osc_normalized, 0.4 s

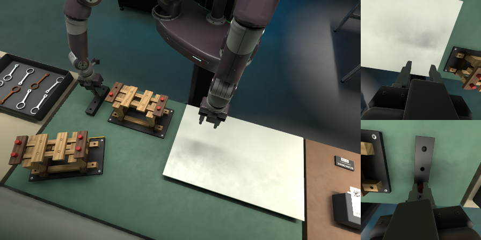R 476 -286 16, 0 0 -100, 64 -77 0, 15. L 303 270 179, 0 0 -100, 42 -91 0, 48. Base. Camera 650 388 819, -38 -28 -88, -67 74 5

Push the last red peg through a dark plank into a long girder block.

[-0.014, 0.047, 0.243, 0.000, 0.000, 0.000, 0.79, 0.000, 0.000, 0.000, 0.000, 0.000, 0.000, -0.02, 0.000, 0.000, 0.000]
